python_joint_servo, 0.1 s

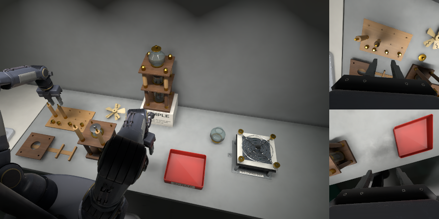R joints 15 3 14 124 -26 55 26, 328 -259 1051, 0 0 -100, -21 -98 0, 70. L joints 1 41 -14 77 -12 60 6, 547 320 994, -1 -1 -100, 20 -98 0, 39. Torso joints 586. Base. Camera -116 -468 1887, 63 15 -77, 21 -98 -2
right.servo_j([0.259, 0.050, 0.241, 2.170, -0.447, 0.961, 0.459])
right.gripper.move(0.070)
left.servo_j([0.025, 0.708, -0.241, 1.346, -0.210, 1.049, 0.096])
left.gripper.move(0.039)
torso.move(0.586)
base.move(0.000, 0.000, 0.000)

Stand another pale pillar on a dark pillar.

left.servo_j([0.087, 0.798, -0.251, 1.217, -0.184, 1.058, 0.099])
left.gripper.move(0.042)
